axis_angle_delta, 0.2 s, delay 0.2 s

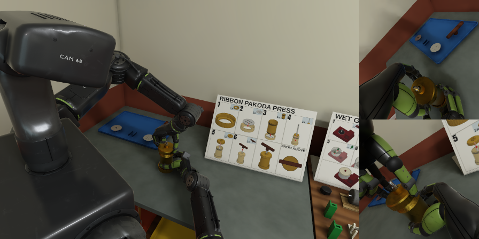R 457 205 44, -30 88 -38, 95 32 0, 55, tips 15 12 124, 24 82 126, 6 83 125, -10 40 66, -21 39 59. L 454 208 116, 0 0 -100, 21 -98 0, 63, tips 15 -9 124, 24 -87 125, 6 -86 125, -10 -42 56, -22 -41 51. Base. Camera -16 -346 669, 60 62 -50, 74 -67 5

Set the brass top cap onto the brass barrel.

right position: 0.0 0.0 0.0; gripper: 3.7; thumb: 0.2 2.8 -0.5; index: -0.1 -1.6 -0.2; middle: -0.1 -1.6 -0.3; ring: 0.0 0.0 -0.5; little: 0.1 0.0 -0.5
left position: 0.0 0.0 -0.9; rotation: -0.41 -0.86 -0.32 0.1; gripper: 4.8; thumb: 0.2 -2.7 -0.4; index: -0.1 1.4 -0.1; middle: 0.0 1.5 -0.3; ring: 0.0 0.0 0.1; little: 0.0 0.0 0.0
base: 0.0 0.0 0.0
